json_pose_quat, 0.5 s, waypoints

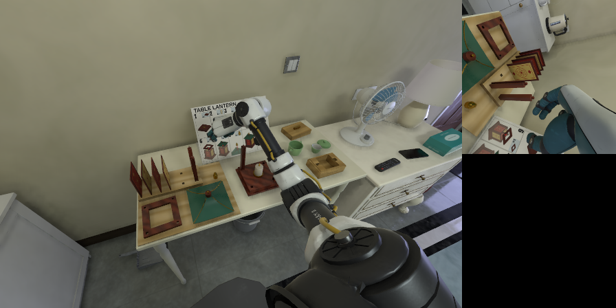R 592 -363 269, 57 -15 -81, 26 96 0, 30, tips 15 24 124, 23 69 125, 7 69 125, -10 40 66, -21 39 59. Base. Head -34 43. Camera 60 -52 752, 60 -41 -69, -57 -82 0
{"arm": {"position": [0.592, -0.363, 0.269], "rotation": [0.306, 0.127, 0.943, -0.040], "gripper": 0.030, "thumb": [0.015, 0.024, 0.124], "index": [0.023, 0.069, 0.125], "middle": [0.007, 0.069, 0.125], "ring": [-0.010, 0.040, 0.066], "little": [-0.021, 0.039, 0.059]}, "base": [0.000, 0.000, 0.000], "head": [-0.602, 0.754]}

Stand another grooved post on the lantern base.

{"arm": {"position": [0.630, -0.254, 0.237], "rotation": [0.327, 0.126, 0.936, -0.043], "index": [0.023, 0.070, 0.125], "middle": [0.007, 0.070, 0.125], "little": [-0.020, 0.038, 0.059]}}
